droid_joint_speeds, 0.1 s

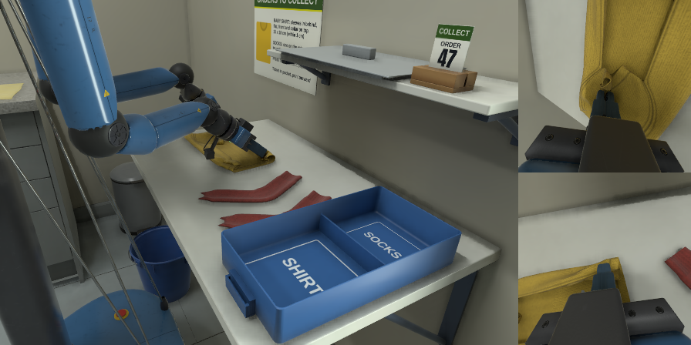R joints -35 0 88 -34 -48 46, 538 -6 852, 77 3 -64, 5 -100 1, 0. L joints -3 -9 107 -3 -68 -84, 488 209 851, 49 3 -87, -87 -4 -49, 4. Torso joints 741. Base. Camera 73 -860 1257, 43 79 -44, 88 -47 1

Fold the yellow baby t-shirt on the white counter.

[-0.02, -0.04, 0.06, 0.00, -0.03, 0.00, 0.97, -0.01, -0.04, 0.03, -0.01, 0.01, 0.01, 0.94, 0.000, 0.000, 0.000, 0.00]
